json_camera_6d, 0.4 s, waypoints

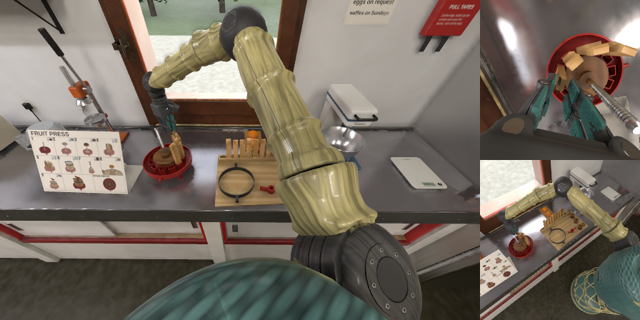R -356 -160 927, 1 70 71, -51 62 -60, 24. Base. Head -40 45. Camera 752, 0 -71 -71
{"arm": {"position": [-0.356, -0.160, 0.927], "rotation": [0.859, 0.360, -0.364, -0.512, 0.616, -0.598], "gripper": 0.024}, "base": [0.000, 0.000, 0.000], "head": [-0.698, 0.785]}

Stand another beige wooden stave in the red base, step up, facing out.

{"arm": {"position": [-0.326, -0.195, 0.891], "rotation": [0.862, 0.356, -0.359, -0.506, 0.620, -0.600], "gripper": 0.028}, "base": [0.000, 0.000, 0.000], "head": [-0.696, 0.785]}
